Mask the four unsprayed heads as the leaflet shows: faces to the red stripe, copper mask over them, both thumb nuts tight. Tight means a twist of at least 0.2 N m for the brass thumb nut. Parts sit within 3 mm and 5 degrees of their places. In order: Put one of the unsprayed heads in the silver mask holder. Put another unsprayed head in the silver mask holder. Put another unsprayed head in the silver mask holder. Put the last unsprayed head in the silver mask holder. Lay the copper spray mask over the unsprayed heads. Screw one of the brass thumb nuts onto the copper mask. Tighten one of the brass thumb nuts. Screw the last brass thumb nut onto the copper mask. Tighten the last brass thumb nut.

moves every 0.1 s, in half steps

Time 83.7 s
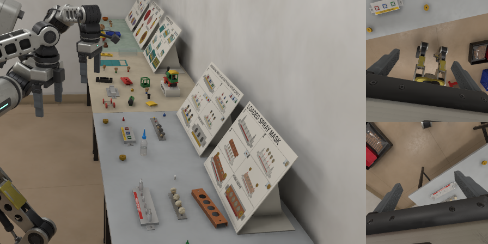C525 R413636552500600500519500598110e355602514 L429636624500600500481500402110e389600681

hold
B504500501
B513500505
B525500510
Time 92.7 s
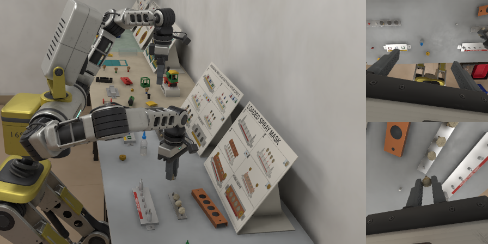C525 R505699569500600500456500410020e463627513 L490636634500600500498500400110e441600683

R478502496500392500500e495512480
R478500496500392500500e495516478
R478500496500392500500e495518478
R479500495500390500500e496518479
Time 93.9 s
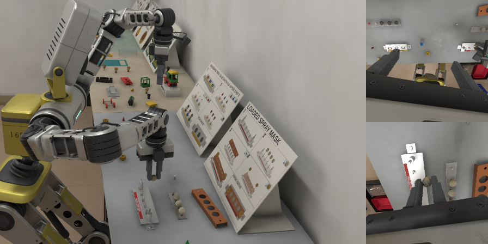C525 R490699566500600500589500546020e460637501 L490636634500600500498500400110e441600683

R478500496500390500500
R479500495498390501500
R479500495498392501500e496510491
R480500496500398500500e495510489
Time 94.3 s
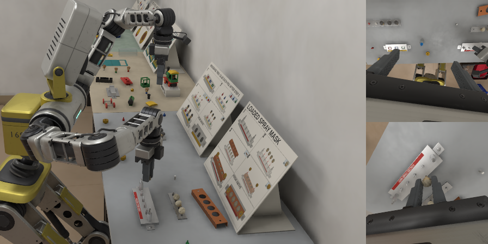C525 R485699565500600500525500597020e459640498 L490636634500600500498500400110e441600683

R482502496500408500500e495510489
R487510496500434500500e496508493
R493516499500460500500
R496530500500480500500
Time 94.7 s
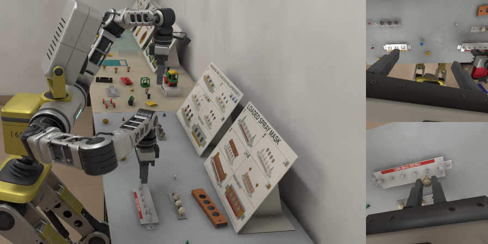C525 R482701564500600500473500596020e458642496 L490636634500600500498500400110e441599683

R498542501
R500532500
R500514500
hold
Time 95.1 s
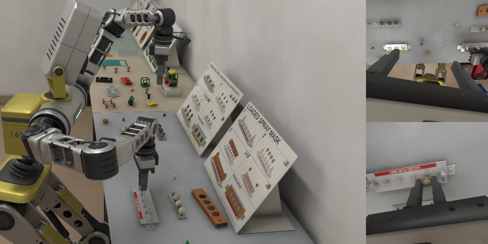C525 R482707564500600500471500596020e459645496 L490636634500600500498500400110e441599683

hold
hold
R500502500500502500500
R500504500500504500500
R498510501
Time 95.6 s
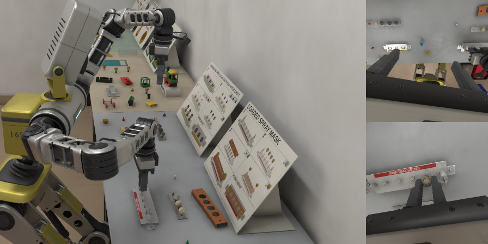C525 R482708564500600500473500596020e459646496 L490636634500600500498500400110e441599683

R498512501
R500510500
R500508500
hold
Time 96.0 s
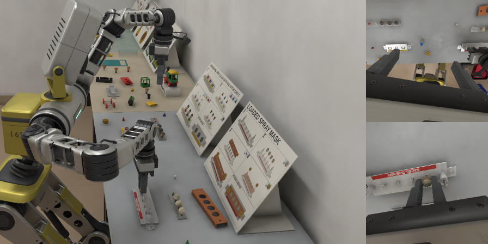C525 R482710564500600500473500596020e459647496 L490636634500600500498500400110e441599683

hold
hold
R499500498498500501510
R499500498498500501504
hold
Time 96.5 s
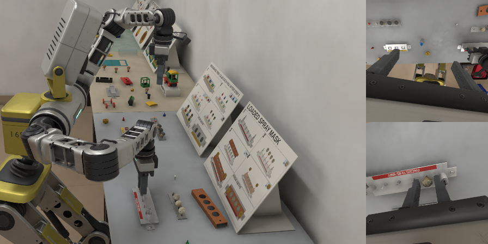C525 R482710564500600499473501596024e459646496 L490636634500600500498500400110e441599683

hold
hold
hold
R501492502
R500480500502500499503
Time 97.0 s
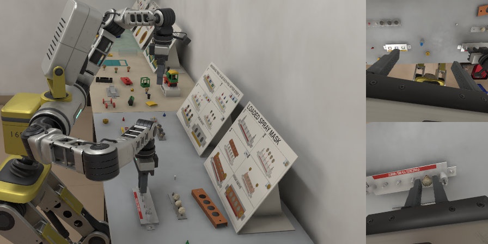C525 R482709564500600500473500596025e459646496 L490636634500600500498500400110e441599683

R500464500
R502456499500502500500
R513468498498516501500
R525486496500534500500
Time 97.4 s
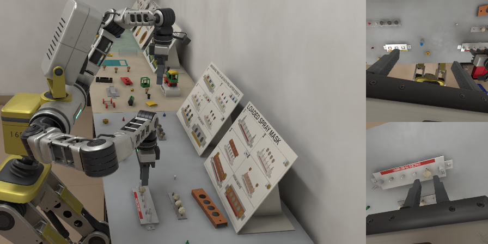C525 R484701564500600500481500598027e458643496 L490636634500600500498500400110e441599683

R544496494500560500500e505490511
R563498491500586500500e511488517
R573500490500600500500e514492520
R576500491500604500500e518494522
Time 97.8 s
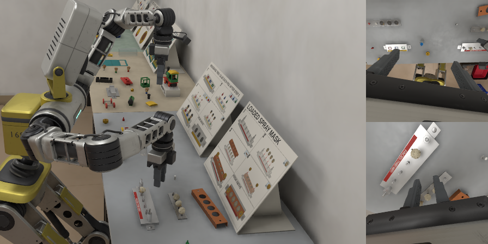C525 R498701562499600500546500589027e461641499 L490636634500600500498500400110e441600683

R572500491500600500500e519496524
R563502491499590498500e516496523
R546510493499564498500
R525514496501536497500
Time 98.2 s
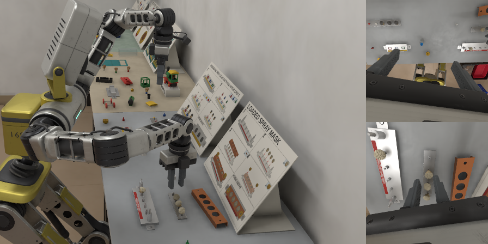C525 R510702560499600500587501549027e464641505 L490636634500600500498500400110e441600683

R510524497
R504530498500504500500
R501520502
hold
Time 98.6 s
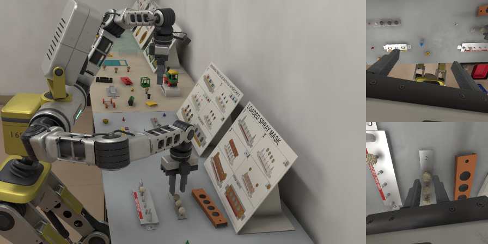C525 R511707560500600500589500545027e465643505 L490636634500600500498500400110e441600683

R500500500
hold
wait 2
R498504501
R497508499
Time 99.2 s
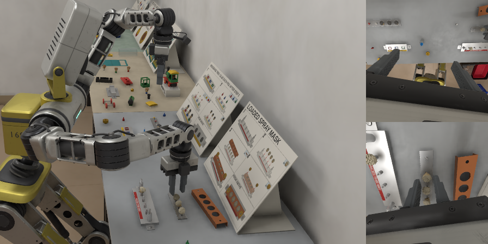C525 R510707560500600500589500546027e465643505 L490636634500600500498500400110e441600683

R499516498
R500524500
R500522500
R500516500
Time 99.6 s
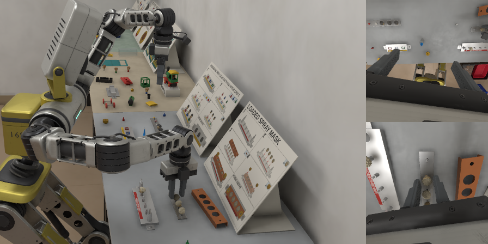C525 R510712560500600500589500546027e466645505 L490636634500600500498500400110e441600683

R500510500
hold
hold
R500500500500500500496
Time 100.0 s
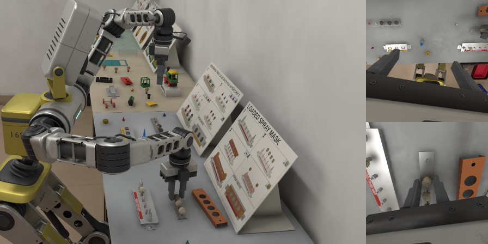C525 R510713560500600500589500546027e466646505 L490636634500600500498500400110e441600683

hold
R500500500500500500496
hold
R500500500500500500496
hold
R500500500500500500496
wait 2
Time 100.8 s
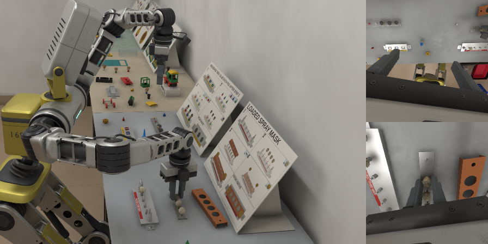C525 R510713560500600500589500546020e466646505 L490636634500600500498500400110e441600683

R500490500
R500480500
R500460500500498500500
R496444500500494500500
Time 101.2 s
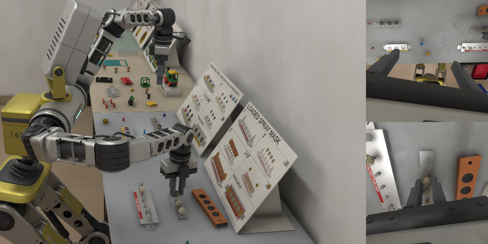C525 R510708560500600500589500546020e465644504 L490636634500600500498500400110e441600683

R483446497500476500500
R469462496500454500500e481478485
R453480492500428500500
R437494491500408500500
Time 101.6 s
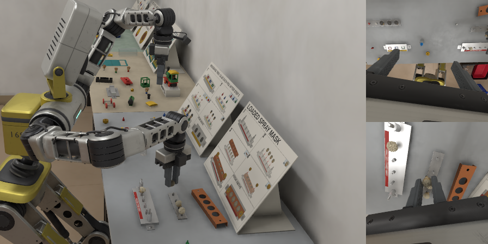C525 R504699559500600500568500574020e461640501 L490636634500600500498500400110e441600683

R429500489500396500500
R429500489498394501500
R436500489499406503500e473504473
R449504492499422503500
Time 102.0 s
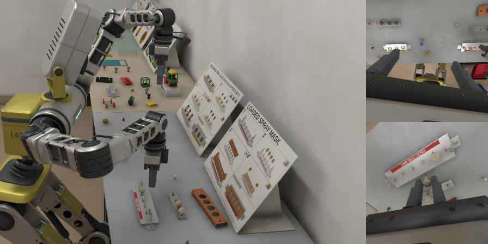C525 R489699557501600500498500600020e455642493 L490636634500600500498500400110e441600683

R466516495499448503500
R483528497500474500500
R495536498500490500500
R498536501
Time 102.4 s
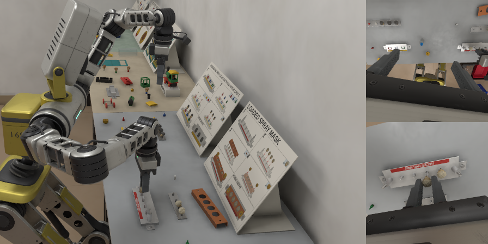C525 R484704556500600500472500596020e453646491 L490636634500600500498500400110e441600683

R500524500
hold
hold
hold
R500502500500498500500
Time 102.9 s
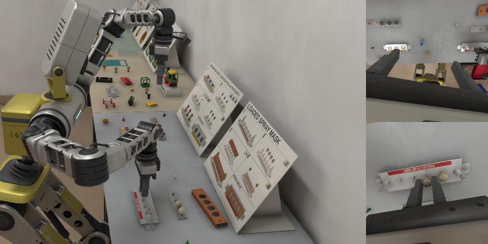C525 R484707556500600500472500596020e454647491 L490636634500600500498500400110e441600683

R500504500
R500510500
R500512500
R500510500
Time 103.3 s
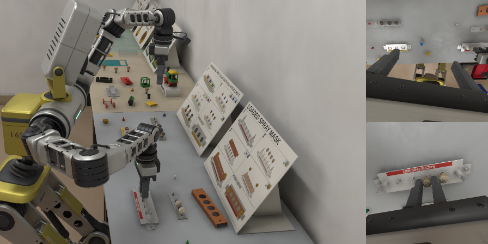C525 R484709556500600500471500596020e454648491 L490636634500600500498500400110e441600683

R500506500
hold
R500502500
hold
hold
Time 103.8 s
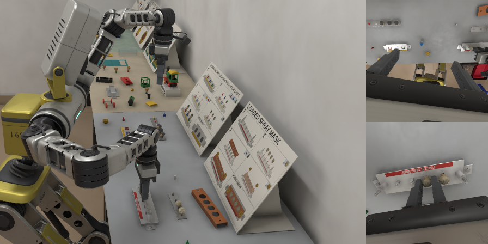C525 R484710556500600500471500596020e454648491 L490636634500600500498500400110e441600683

R500500500500500500510
R500500500500500500503
R500500500500500500496
hold
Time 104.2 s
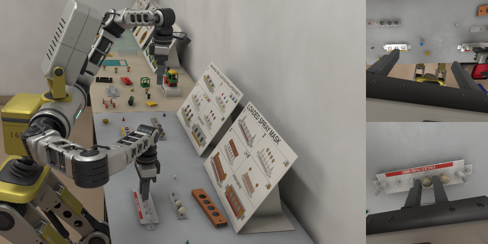C525 R484710556500600500471500596025e454648491 L490636634500600500498500400110e441600683

hold
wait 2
R500490500
R500480500500500500503
R500464500
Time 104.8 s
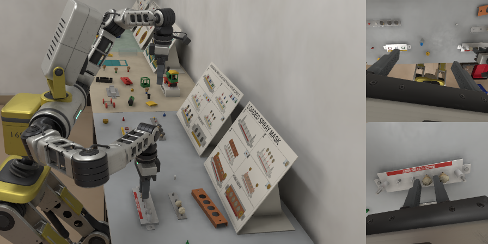C525 R484708556500600500471500596028e454647491 L490636634500600500498500400110e441600683

R500456500500502500500
R504468500500516500500
R511486499500534500500e499486503
R517494498500560500500e503488505
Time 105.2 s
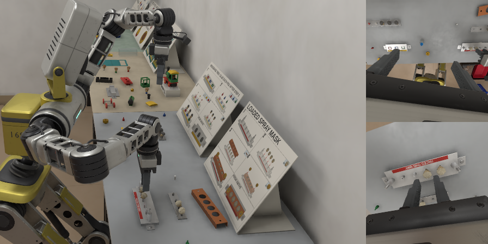C525 R485701556500600500484500599028e453644491 L490636634500600500498500400110e441600683

R522498495500584500500e503490505
R527500495500600500500e505492506
R527500495500608500500e506492508
R527502495500610500500e506492508
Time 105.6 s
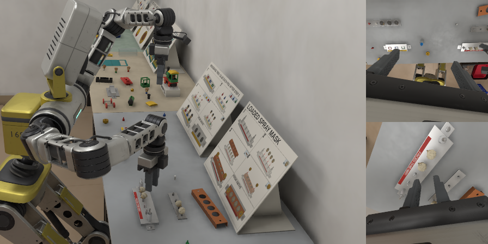C525 R490701555500600500553500584028e454642493 L490636634500600500498500400110e441599683

R529500495500608500500e506494508
R530500496500608500500e507492510
R530500496499610498500e507492510
R529500495499610498500e505488511
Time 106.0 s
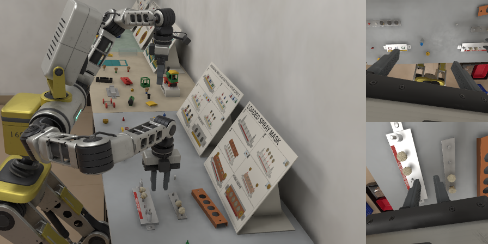C525 R497701554500600500599501517028e456641495 L490636634500600500498500400110e441600683

R529500495500608500500e505488511
R527500495500608500500e508490512
R528500497499610498500e508490512
R529500495499610498500e506490513
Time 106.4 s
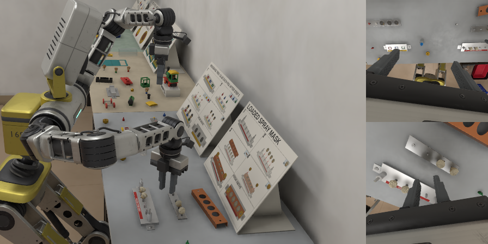C525 R503701553500600500578500438028e458638498 L490636634500600500498500400110e441599683

R529500495500608500500e507490514
R529500495500608500500e507488514
R528500497499608498500
R525500496499596498500
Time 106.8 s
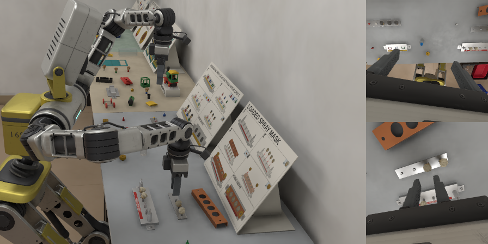C525 R509701552500600500507500400028e460636501 L490636634500600500498500400110e441600683

R521502496500578500500
R513512498500552500500
R506522499500526500500
R502526499
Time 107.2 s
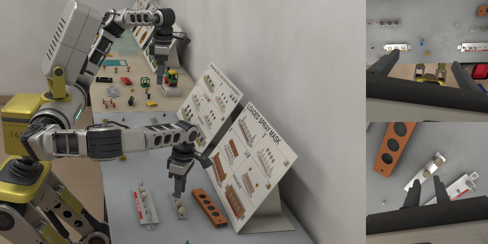C525 R513704551500600500466500406028e461636503 L490636634500600500498500400110e441600683

R500524500500502500500
R500514500
hold
R500500500
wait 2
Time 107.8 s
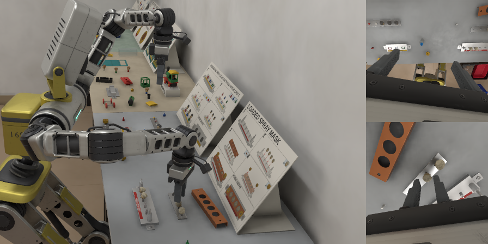C525 R513707551500600500465500406028e462637503 L490636634500600500498500400110e441600683

R500504500
R498508501
R498516501
R500522500
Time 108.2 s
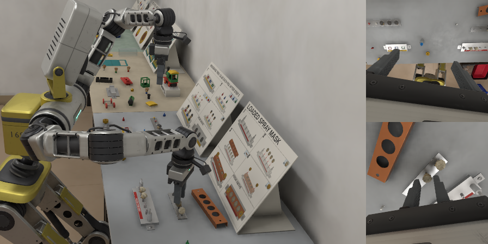C525 R512709551500600500465500406028e462638503 L490636634500600500498500400110e441600683

R500522500
R500518500
R500510500
hold
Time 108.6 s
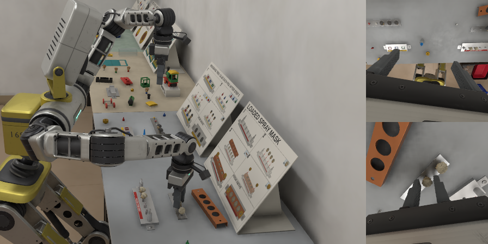C525 R512713551499600500465500406028e463640503 L490636634500600500498500400110e441600683

hold
R500500500499500498496
hold
R500500500500500500496
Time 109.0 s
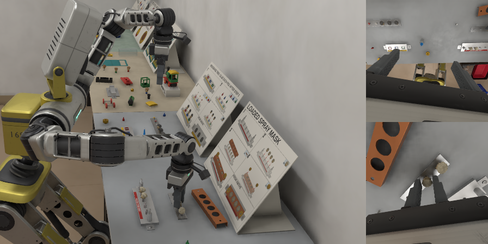C525 R512713552500600500465500406021e463640503 L490636634500600500498500400110e441600683

hold
R500500500500500500496
hold
R500500500500500500496
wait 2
R500492500
R500480500
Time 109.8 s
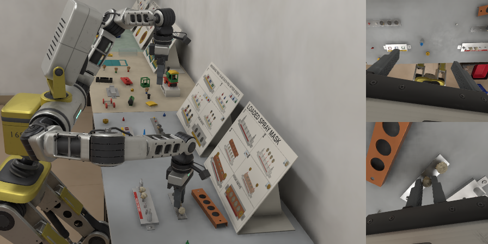C525 R512712552500600500465500406020e462640503 L490636634500600500498500400110e441600683

R500458500500498500500
R498444501500494500500
R493448499500476500500e487476497
R489462496501454502500
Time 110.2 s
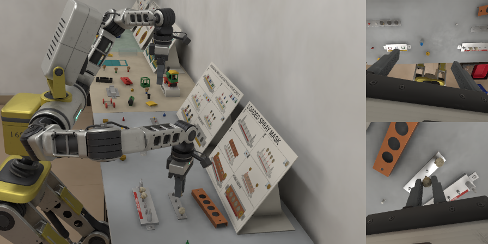C525 R512702551500600500473500404020e460635502 L490636634500600500498500400110e441600683

R483480497501428502500
R477494498500408500500
R474500497500396500500
R473500496500392500500e487508482
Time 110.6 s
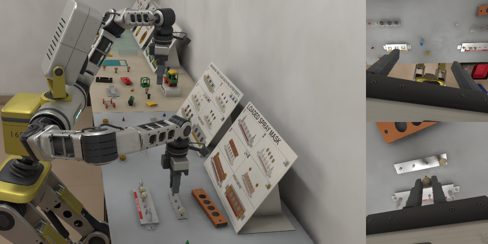C525 R507699551500600500538500407020e458637498 L490636634500600500498500400110e441600683

R473500496500392500500e487508482
R473500496500392500500e487510482
R473502496500390500500e487510484
R474500497500390500500
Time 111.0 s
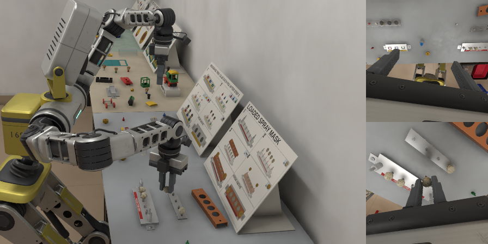C525 R501699550501600500594500466020e455639494 L490636634500600500498500400110e441600683

R473500496499392503500
R473500496499392503500
R473500496500390500500e486508485
R474500497500390500500e486506485
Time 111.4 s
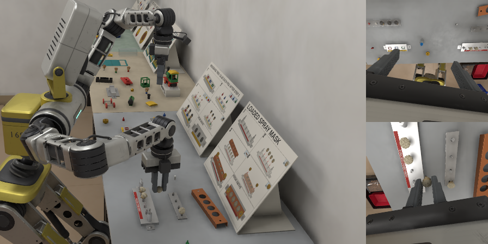C525 R495699549500600500588500547020e452642491 L490636634500600500498500400110e441600683

R474500497500392500500e487506487
R473500496501392502500
R473500496501392502500
R474502497500398500500
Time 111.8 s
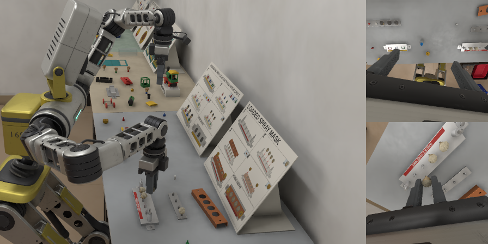C525 R489699548500600500525500597020e449644488 L490636634500600500498500400110e441600683

R481502498500418500500
R486508498498440501500e495504494
R492526497498466501500e498506496
R497538499500488500500e501512497
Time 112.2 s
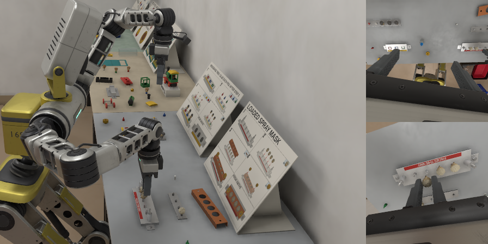C525 R486702548500600500478500598020e448646486 L490636634500600500498500400110e441599683

R500536500e501512497
R500526500
hold
R500502500500498500500
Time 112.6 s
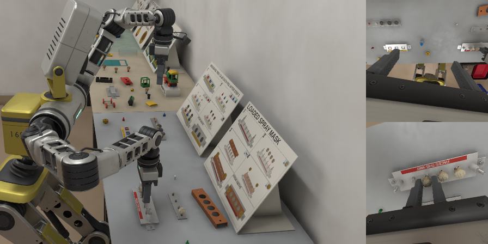C525 R486707548500600500477500597020e448648486 L490636634500600500498500400110e441599683

hold
hold
R500502500
R500506500
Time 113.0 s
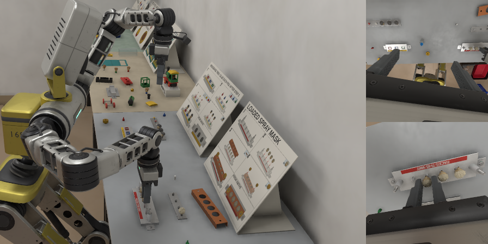C525 R486708548500600500476500597020e448648486 L490636634500600500498500400110e441599683

R500510500
R501512502
R500510500
R500508500
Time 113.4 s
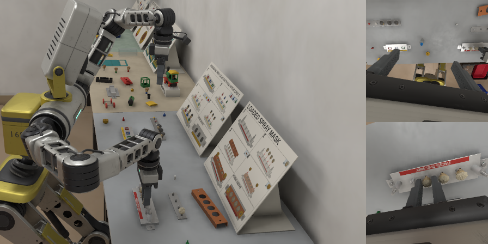C525 R486710548499600500476500597020e449649486 L490636634500600500498500400110e441599683

hold
hold
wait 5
R500500500499500498510
R500500500499500498504
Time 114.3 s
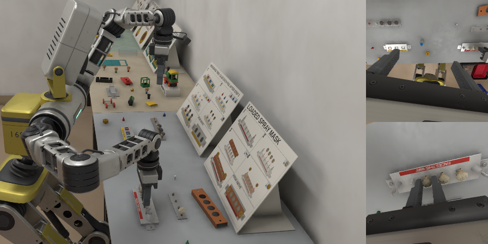C525 R486710548500600499476501597028e449649486 L490636634500600500498500400110e441599683

hold
hold
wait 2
R500492500
R500480500500500500503
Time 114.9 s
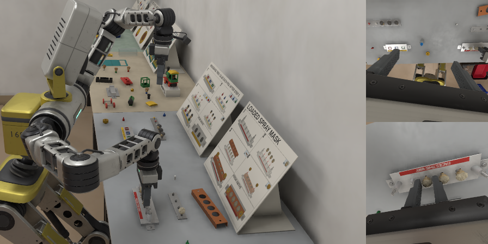C525 R486710548500600500476500597024e449649486 L490636634500600500498500400110e441599683

R500464500
R502456499500502500500
R508466498501516502500
R516482496501534502500
